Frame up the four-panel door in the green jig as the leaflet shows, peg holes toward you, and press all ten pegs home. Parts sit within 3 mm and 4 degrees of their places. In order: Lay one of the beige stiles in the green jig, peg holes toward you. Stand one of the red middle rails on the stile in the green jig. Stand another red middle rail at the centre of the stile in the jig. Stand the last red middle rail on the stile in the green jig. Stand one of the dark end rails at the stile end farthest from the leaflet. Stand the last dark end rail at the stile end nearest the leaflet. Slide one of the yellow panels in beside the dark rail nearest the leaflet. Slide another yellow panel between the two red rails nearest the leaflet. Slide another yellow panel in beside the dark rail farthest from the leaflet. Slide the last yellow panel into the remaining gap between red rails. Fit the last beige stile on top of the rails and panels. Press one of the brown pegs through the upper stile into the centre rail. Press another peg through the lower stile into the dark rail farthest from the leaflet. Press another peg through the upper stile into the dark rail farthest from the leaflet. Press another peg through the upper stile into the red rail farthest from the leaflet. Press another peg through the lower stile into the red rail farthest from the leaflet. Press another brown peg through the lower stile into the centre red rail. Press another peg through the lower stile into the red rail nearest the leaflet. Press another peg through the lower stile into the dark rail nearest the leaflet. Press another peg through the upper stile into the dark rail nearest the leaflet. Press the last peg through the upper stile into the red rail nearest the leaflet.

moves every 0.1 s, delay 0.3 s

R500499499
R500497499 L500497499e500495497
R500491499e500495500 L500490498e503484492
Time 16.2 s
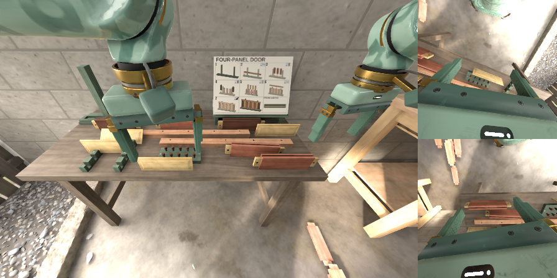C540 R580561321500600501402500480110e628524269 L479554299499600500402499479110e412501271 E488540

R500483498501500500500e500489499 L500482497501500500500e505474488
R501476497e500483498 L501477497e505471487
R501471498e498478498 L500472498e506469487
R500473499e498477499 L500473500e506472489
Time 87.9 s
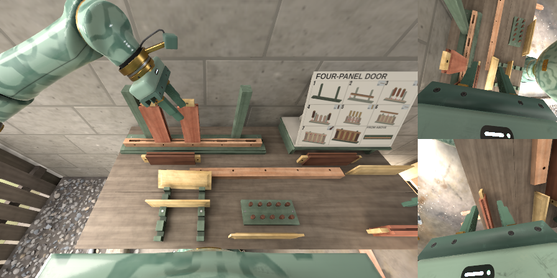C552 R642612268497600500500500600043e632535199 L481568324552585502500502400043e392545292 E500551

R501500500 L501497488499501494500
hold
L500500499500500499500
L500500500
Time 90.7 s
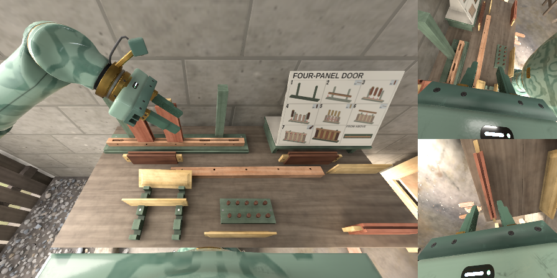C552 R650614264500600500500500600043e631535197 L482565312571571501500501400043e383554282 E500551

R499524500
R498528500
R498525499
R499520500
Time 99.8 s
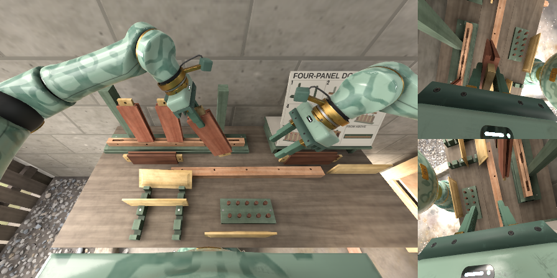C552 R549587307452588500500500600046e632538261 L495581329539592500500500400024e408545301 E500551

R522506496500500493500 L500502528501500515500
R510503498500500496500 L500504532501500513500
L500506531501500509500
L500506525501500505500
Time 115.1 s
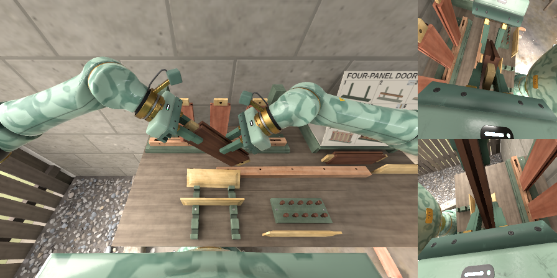C552 R509589311429571500500500600024e615555283 L494578311571571501500501400024e389556287 E500551

R500499499500500500522
hold
L500499499
hold
R504496499
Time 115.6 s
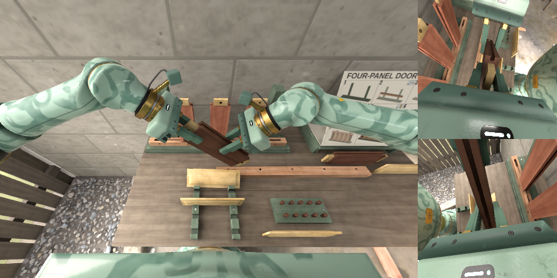C552 R508589311430571500500500600041e615555283 L494578311571571501500501400024e389556287 E500551

R510490499
R521484499500499499500 L496499502500500501500
R533480498500499498500 L488500507500500505500
R541485496500500494500 L478501514500500509500
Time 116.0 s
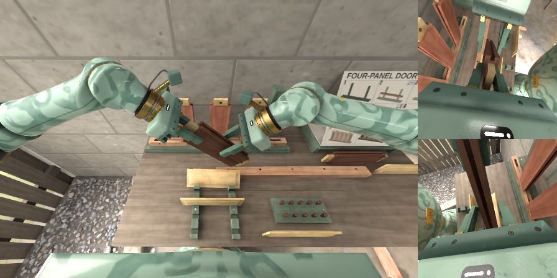C552 R509589310430571500500500600046e615554283 L494578311570571501500501400024e389556287 E500551

R548497494500500490500 L469503522500500513500
R550508493499500487500 L462504526500500515500
R552513493499500485500 L459504528500499516500
R551513493500499485500 L459503528501500517500
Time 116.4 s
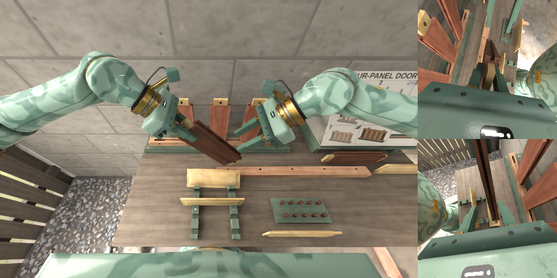C552 R522582310433574500500499600046e623549275 L489579315565576500500501400024e388553287 E500551

R551513492500499485500 L458502528501500517500
R552513492500500485500 L458502528501500517500
R551513492499500485500 L458502528500500517500
R545512493499500487500 L457502528500500517500
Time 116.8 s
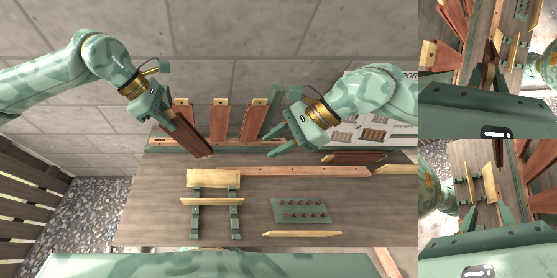C552 R544586307448586500500500600046e630545263 L472581326545589500500500400024e388544288 E500551

R534509494500500490500 L458502528501500517500
R521505496500500493500 L462503529501500516500
R510502498 L467504532500500514500
L477506530500500510500
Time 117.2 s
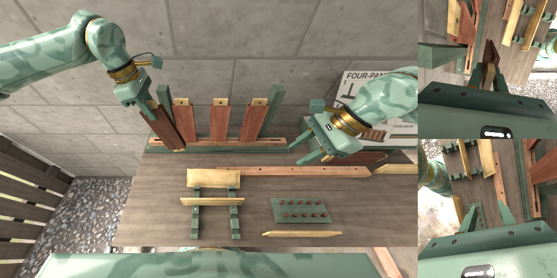C552 R564592304466594500500500600046e635542253 L454582338521598500500500400024e390535290 E500551

L489506526501500505500
L496505517
R500499499 L499502507
hold
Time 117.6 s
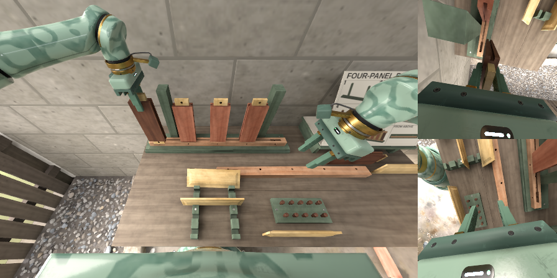C552 R570593303472596500500500600046e635542250 L440584351501600500499500400024e396530294 E500551

hold
hold
L501500500
L501502501
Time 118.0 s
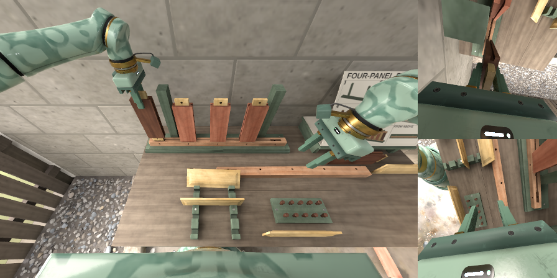C552 R570593303472596500500500600046e635542250 L439586355499600501499501400024e399531295 E500551

L502503501
L502504501
L501504500
L501505500
L500505500
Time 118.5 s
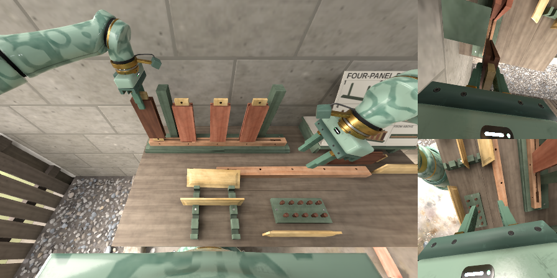C552 R570593303472596500500500600046e635542250 L440587356499600501499501400024e399532296 E500551

L500504499
L500504499
L500504499
L500505500
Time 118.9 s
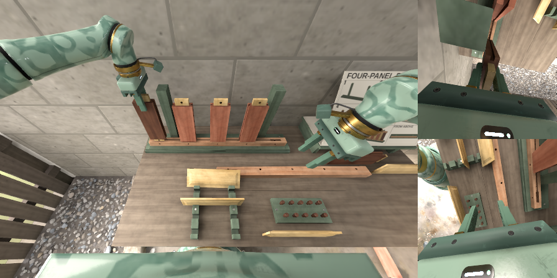C552 R570593303472596500500500600046e635542250 L440589356499600501499501400024e400533296 E500551

L500505500
L500505499
L500504499
L500503499
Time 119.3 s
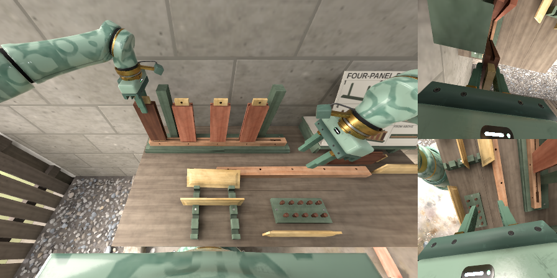C552 R570593303472596500500500600046e635542250 L440592356499600501499501400024e399535296 E500551

hold
hold
L500500500
hold
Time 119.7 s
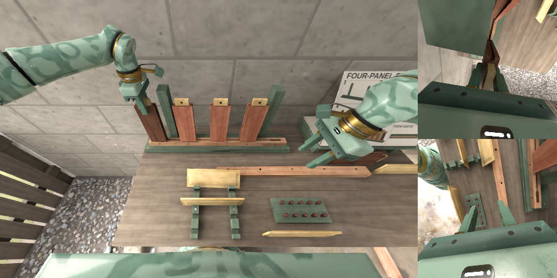C551 R570593303472596500500500600046e635542250 L440594356499600501499501400024e399535296 E500551

hold
hold
R490494501500500503500 L500500500500500500513
R478488503500500506500 L500498500
R466482505500500509500 L500490500
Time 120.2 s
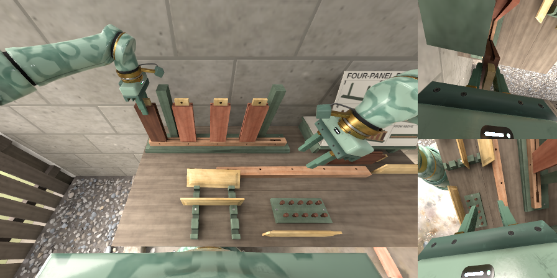C552 R570593303472596500500500600046e635542250 L440593356499600501499501400024e399535296 E500551

R457477505500500512500 L500479499
R453473506500500513500 L500467499
R451472507500500514497 L502458499500500500496
R450472507500500514500 L514458494500497500500
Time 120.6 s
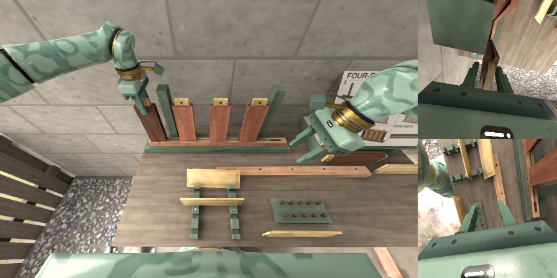C552 R559587305462593500500500600046e634542254 L440591356499600501499501400037e399534296 E500551

R451473506500500515500 L527462489500494500500
R452473506500500514500 L538469486500492500500
R454473506500500514500e483501525 L545476485500492500500
R462478505501500512500 L549487487500493500500
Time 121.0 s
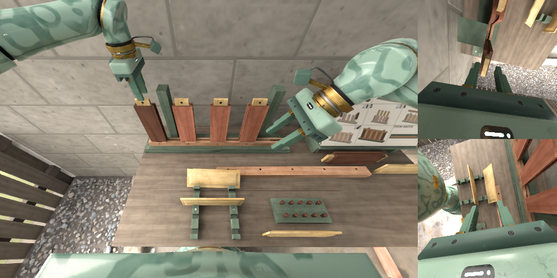C552 R538576308446584499499500600043e629543267 L444574355500600501502501400033e401526296 E500551

R472484504501501509500 L553497489500494500497
R486491502 L554505491500496500500
R496496501500500502500 L554509493500497500500
R500499500 L553511494500497500500
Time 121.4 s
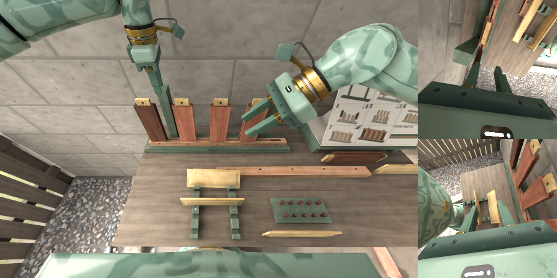C552 R520565310431572500499500600043e621544278 L466566349499600501515501401030e414520300 E500551

L554511494501497499500
L553511494501497499500e541513507
L553511494500497499500
L552511494500497500500
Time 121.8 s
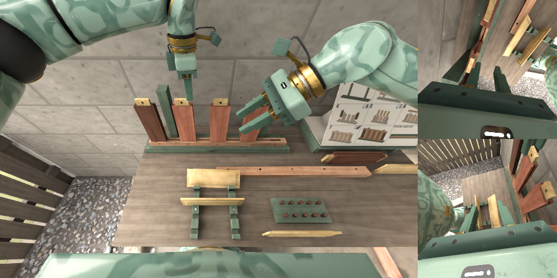C552 R518565310430571499499500600043e620544279 L486570347499600501519501402030e426522304 E500551

L551511494501497500500
L541509495501498499500
L529506497501498499500
L515503498
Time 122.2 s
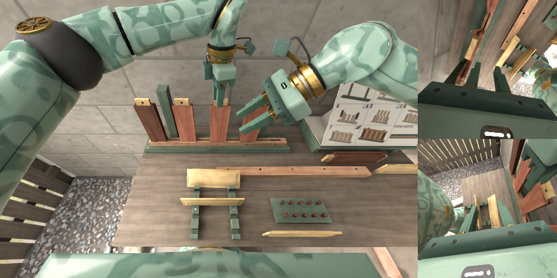C552 R518565310430571499499500600043e620544279 L509575344499600501523501403030e446526306 E500551

L505501499
hold
hold
B500498499
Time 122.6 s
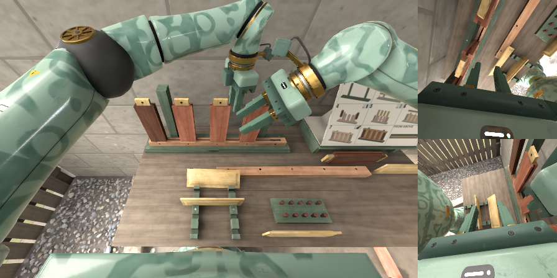C552 R518565310430571499499500600043e620544279 L520577343499600501526502403030e459528304 E500551

B501494498
B502487496
B503479493
B504472490
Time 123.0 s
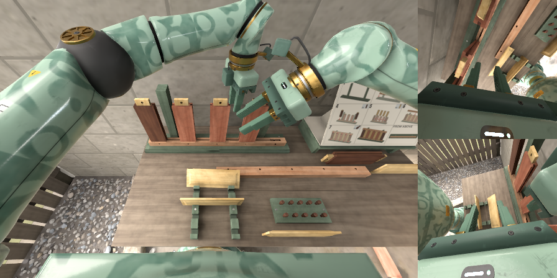C552 R519565310430571499499500600043e620544279 L520577343500600502526502403030e459528304 E500551

B504467488
B505461486
B506454484
B506449482
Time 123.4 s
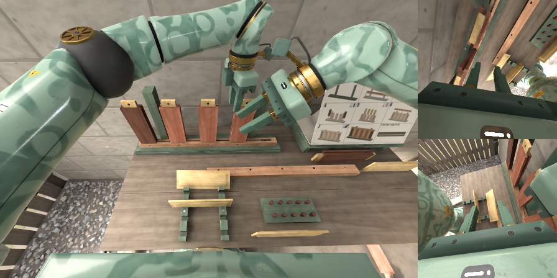C552 R518565310430571499499500600043e618544279 L520577343500600502526502403030e457528304 E500551

B506446481
B507442480
B508440479
B508439479
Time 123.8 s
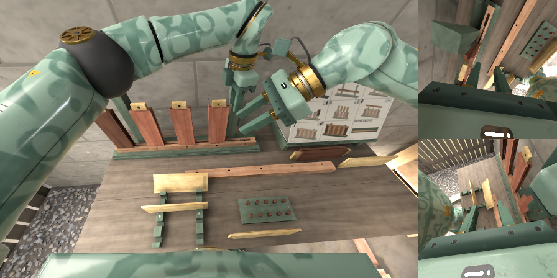C552 R518565310430571499499500600043e617544279 L520577343500600502526502403030e455528303 E500551

B507439478
B507438478
B507440479
B507442480
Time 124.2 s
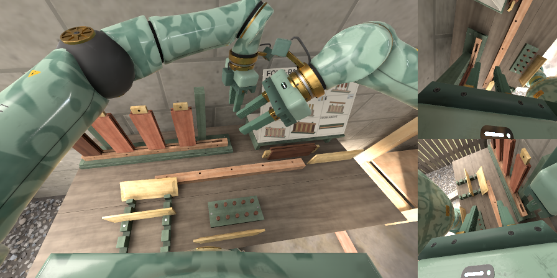C552 R518565310430571499499500600043e616544279 L520577343499600502526502403030e455528303 E500551

B507446481
B507450482
B506455484
B505459486
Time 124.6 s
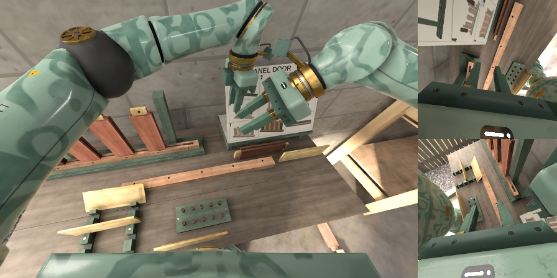C552 R518565310430571499499500600043e620544279 L520577343499600502526502403030e459528304 E500551

B504465488
B504472490
B503479492
B502485495
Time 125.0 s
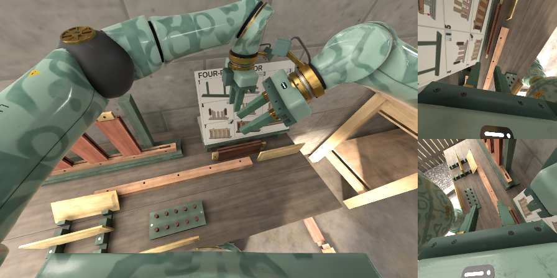C552 R518565310429571499499500600043e620544279 L520577343499600502526502403030e458528304 E500551

hold
hold
hold
hold
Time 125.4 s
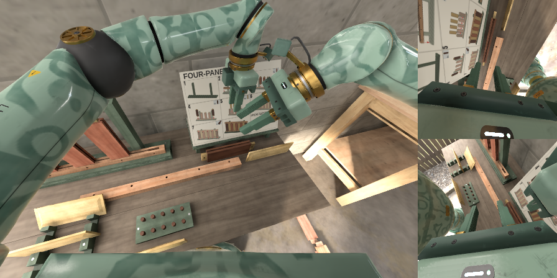C552 R518565310429571499499500600043e619544279 L520577343499600502526502403030e458528304 E500551

hold
hold
hold
L500509500
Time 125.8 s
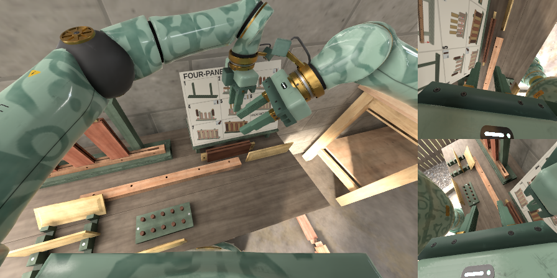C552 R518565310430571499499500600043e620544279 L520577343499600502526502403030e459528304 E500551

L501520500
L501533500
L501542501
L501547500
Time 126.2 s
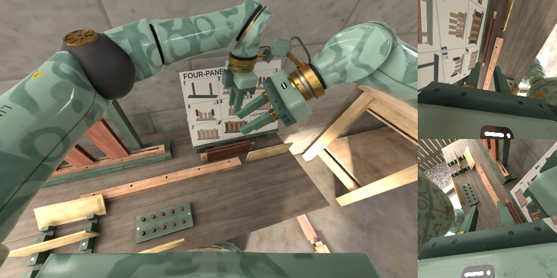C552 R518565311430571500499500600043e620544279 L520580343499600502526502403030e459529304 E500551

L502548500
L502548501
L501548501
L501546500
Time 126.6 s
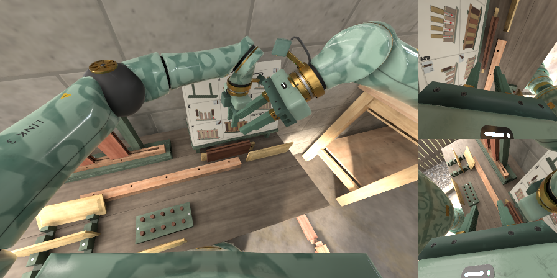C552 R518565310430571500499500600043e620544279 L521598343499600501525502403030e459539305 E500551

L501542500
L500534500
L500524500
L500512499
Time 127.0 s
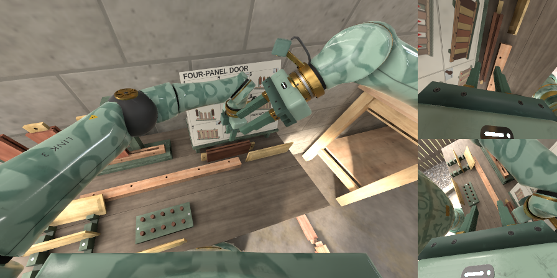C552 R518565310430571500499500600043e620544279 L521619344499600501525502403030e462551303 E500551

hold
hold
hold
L500501500
